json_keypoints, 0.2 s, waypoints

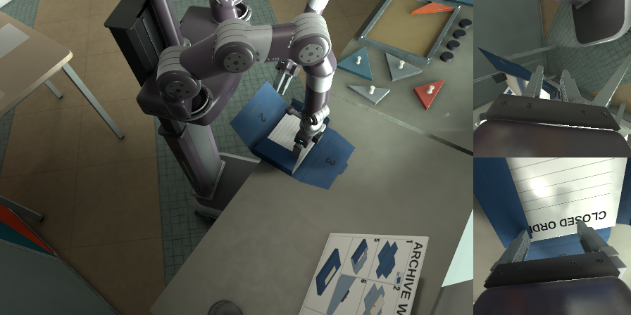R 377 -51 50, -8 9 -99, 33 94 5, 94. L 225 182 44, -24 -68 -69, 43 56 -71, 35. Base. Camera 421 -655 1029, -24 44 -87, 95 30 -11
{"right": {"points": [387.4, -61.3, 169.6, 358.4, -104.3, 47.4, 396.2, 2.6, 53.5]}, "left": {"points": [254.1, 264.1, 126.7, 236.9, 198.0, 24.2, 213.0, 166.7, 63.4]}, "base": [0.0, 0.0, 0.000]}

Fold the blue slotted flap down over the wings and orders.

{"right": {"points": [394.7, -46.2, 159.1, 365.1, -98.1, 40.6, 401.9, 9.3, 38.7]}, "left": {"points": [252.6, 255.1, 128.7, 235.2, 189.1, 26.3, 211.1, 158.0, 65.4]}, "base": [0.0, -0.1, 0.000]}
